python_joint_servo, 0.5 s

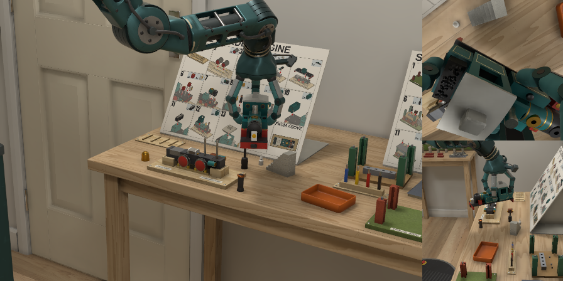R joints 17 30 67 34 -74 121, 580 -89 956, 0 0 -100, -77 -63 0, 78, tips 0 -66 152, 34 19 152, -32 18 152. Torso joints 837. Base. Camera -600 -1058 1433, 69 64 -33, 69 -73 2
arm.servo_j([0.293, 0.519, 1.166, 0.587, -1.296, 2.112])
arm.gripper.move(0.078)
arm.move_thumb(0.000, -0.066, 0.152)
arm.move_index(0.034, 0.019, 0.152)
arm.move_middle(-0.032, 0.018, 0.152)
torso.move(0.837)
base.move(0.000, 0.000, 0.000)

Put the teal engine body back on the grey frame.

arm.servo_j([0.231, 0.475, 1.229, 0.666, -1.488, 1.887])
arm.gripper.move(0.063)
arm.move_thumb(0.000, -0.052, 0.153)
arm.move_index(0.002, 0.013, 0.141)
arm.move_middle(0.000, 0.011, 0.140)
